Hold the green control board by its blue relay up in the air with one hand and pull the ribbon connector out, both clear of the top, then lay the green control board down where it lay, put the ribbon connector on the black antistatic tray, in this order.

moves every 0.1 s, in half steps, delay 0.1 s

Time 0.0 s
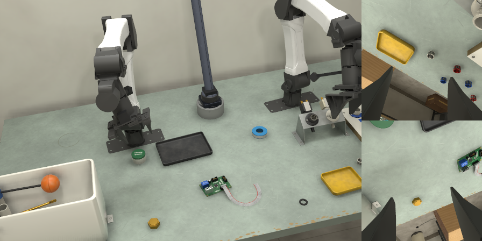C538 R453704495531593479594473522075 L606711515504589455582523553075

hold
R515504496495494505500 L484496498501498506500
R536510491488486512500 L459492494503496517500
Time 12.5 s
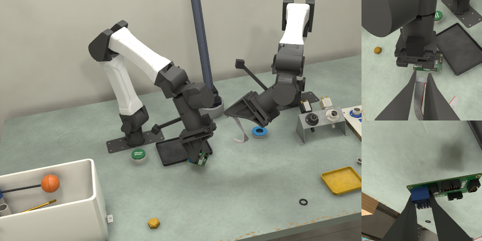C538 R492725491533588467522527594020 L517688500422562498526536590016

hold
hold
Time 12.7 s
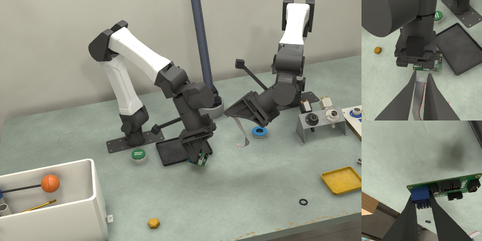C538 R492725491533588467522527594020 L517688500422562498526536590016

hold
hold
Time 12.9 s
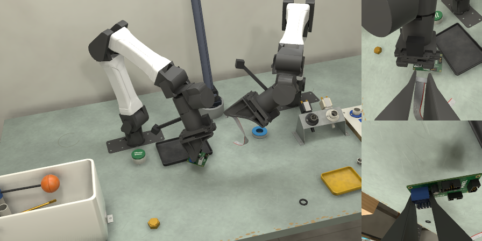C538 R492725491533588467522527594020 L517688500422562498526536590016

hold
hold
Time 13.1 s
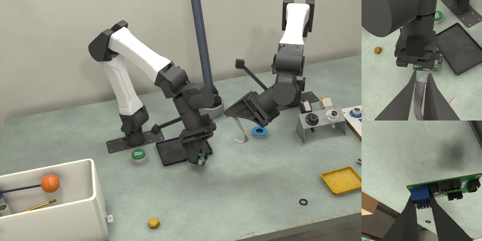C538 R492725491533588467522527594020 L517688500422562498526536590016

hold
hold
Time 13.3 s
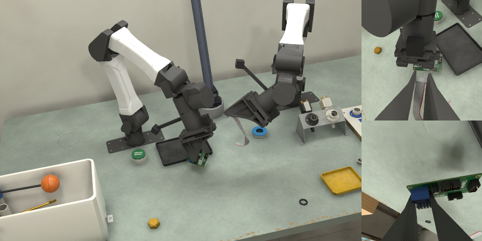C538 R492725491533588467522527594020 L517688500422562498526536590016

hold
hold
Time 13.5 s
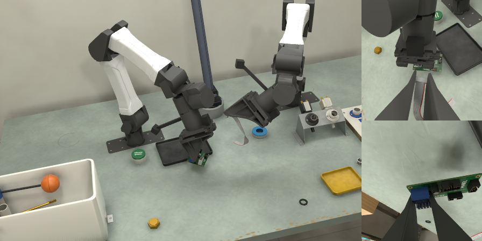C538 R492725491533588467522527594020 L517688500422562498526536590016

hold
hold
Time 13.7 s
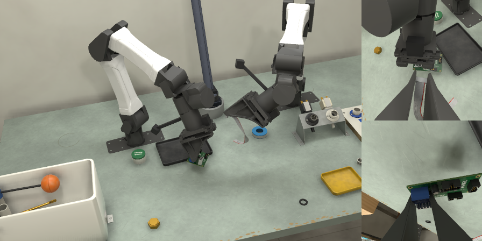C538 R492725491533588467522527594020 L517688500422562498526536590016

hold
hold
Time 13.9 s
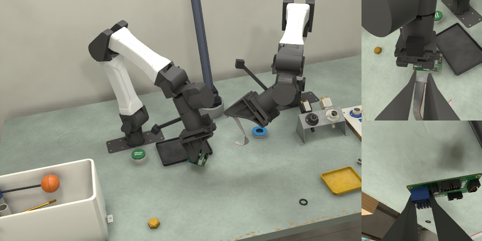C538 R492725491533588467522527594020 L517688500422562498526536590016

hold
hold
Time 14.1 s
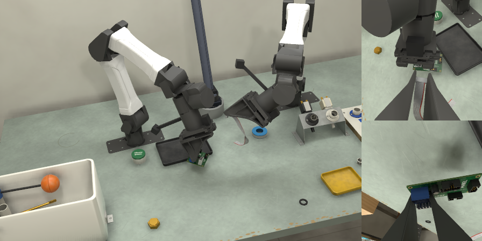C538 R492725491533588467522527594020 L517688500422562498526536590016

R502504488501512496500 L493496509504502501500
R505514481501526492500 L488502512509502495500
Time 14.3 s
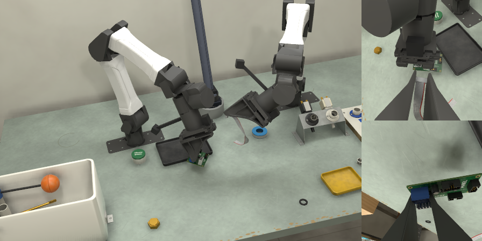C538 R492725491533588467522527594020 L517688500422562498526536590016

R508522473502538488500 L480504521513504492500
R510524473502544486500 L475504529516504490500
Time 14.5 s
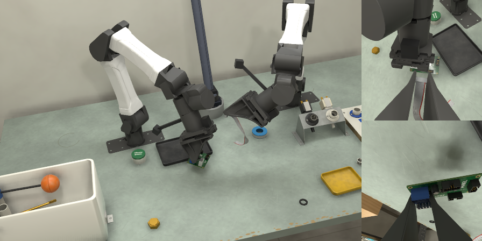C538 R493726489532588464533525591020 L516689502423564501528532591016

R510526473504548484500 L473504532516506488500
R510526473504550484500 L471506532514506486500
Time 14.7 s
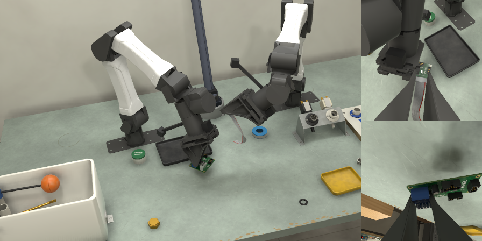C538 R494729487531586460547522585020 L513689505425566506530527592016

R511526471503550482500 L468506534512508486500
R511526471501550482500 L468508536512508486500
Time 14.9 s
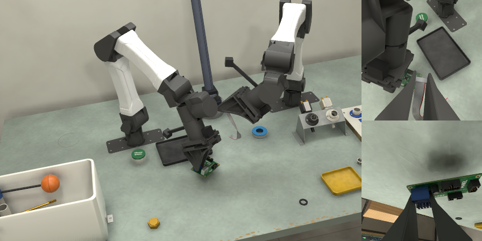C538 R495731485529585457562518577020 L511689508428569510533521592016

R513524472501548480500 L466508535512508488500
R513524472501548480500 L466508535510508487500
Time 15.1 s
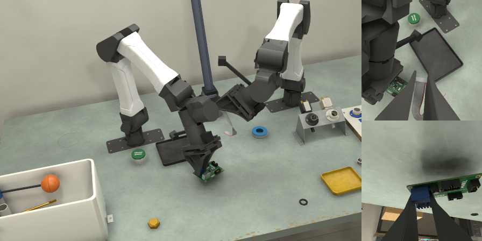C538 R496732483528584454571514568020 L508689511430570514536517592016

R510524475501542482500 L464506535508510485500
R507526479500534486500 L462506537508510485500
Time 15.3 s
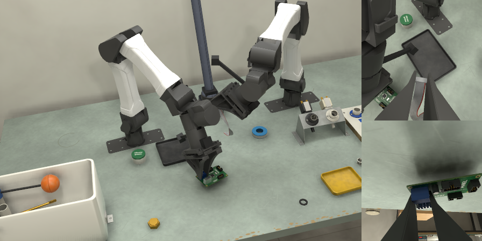C538 R498735480525582449584507553020 L504690516435573520540512591016

R502530486500522490500 L460508538508510487500
R499530492499514496500 L461510541508510485500
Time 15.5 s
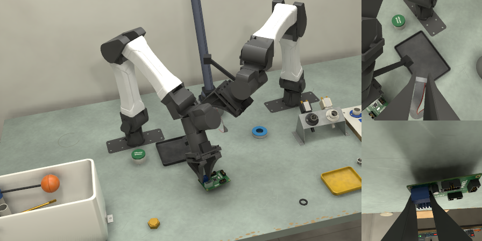C538 R499737478524581447589503545020 L501690520439575524544508589016

R497528495 L462510539506512485500
R499522496498504500510 L464510535504512486500
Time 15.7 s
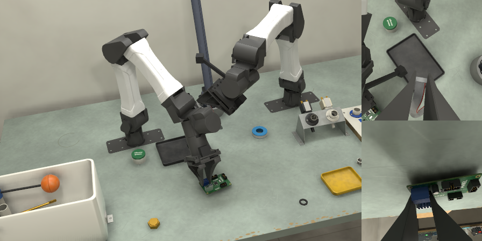C538 R499740478523581446591502542020 L497691524443577528548503588016

R500514498498502498508 L469508530504510488500
L474506522504508490500
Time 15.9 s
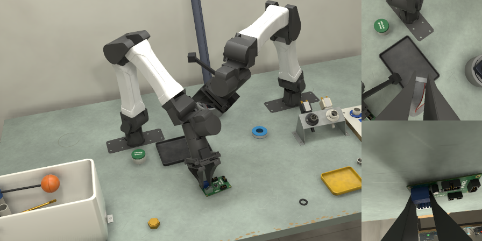C538 R499741477524580445591501542030 L494692527447579531552500586016

L484506512
hold
